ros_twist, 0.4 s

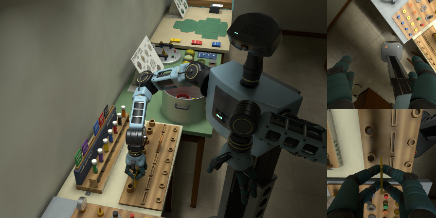R 379 -252 142, 0 0 -100, -69 73 0, 0, tips 19 -6 129, 19 6 130, -19 6 130, -19 -7 130. L 350 217 526, 0 0 -100, 0 -100 0, 112, tips 19 66 131, 19 -66 131, -19 -66 131, -19 66 131. Base. Camera 853 563 1189, -49 -64 -59, -81 59 2

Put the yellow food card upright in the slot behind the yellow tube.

right_twist: {linear: {x: 0.045, y: -0.201, z: 0.120}, angular: {x: 0.02, y: 0.00, z: -0.02}}
right_gripper: {position: 0.000}
right_thumb: {thumb_x: -0.002, thumb_y: -0.002, thumb_z: 0.002}
right_index: {index_x: 0.000, index_y: 0.000, index_z: 0.000}
right_middle: {middle_x: 0.000, middle_y: 0.000, middle_z: 0.000}
right_ring: {ring_x: 0.000, ring_y: 0.000, ring_z: 0.000}
left_twist: {linear: {x: 0.000, y: -0.001, z: 0.000}, angular: {x: 0.00, y: 0.00, z: 0.00}}
left_gripper: {position: 0.112}
left_thumb: {thumb_x: 0.000, thumb_y: 0.000, thumb_z: 0.000}
left_index: {index_x: 0.000, index_y: 0.000, index_z: 0.000}
left_middle: {middle_x: 0.000, middle_y: 0.000, middle_z: 0.000}
left_ring: {ring_x: 0.000, ring_y: 0.000, ring_z: 0.000}
cmd_vel: {linear: {x: 0.000, y: 0.000}, angular: {z: 0.000}}
